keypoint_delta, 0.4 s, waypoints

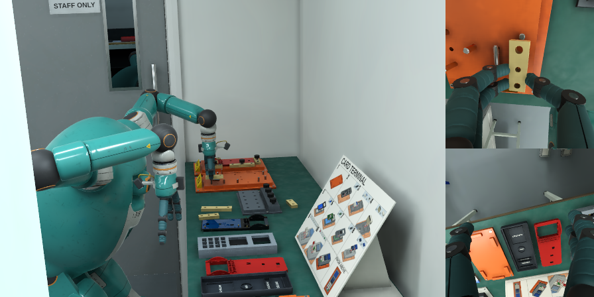R -158 549 1334, 0 100 1, 12 -1 99, 126, tips 0 -75 146, 12 74 147, -12 74 147. L -71 660 2117, 2 100 6, 7 6 -100, 17, tips 0 14 142, 12 -19 146, -12 -20 146. Base. Camera 720, -1 25 97, 100 4 0

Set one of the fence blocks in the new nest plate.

R501500501500500499500500499 L500520501498500514500502484t500470483i500530487m500531486 B500500500
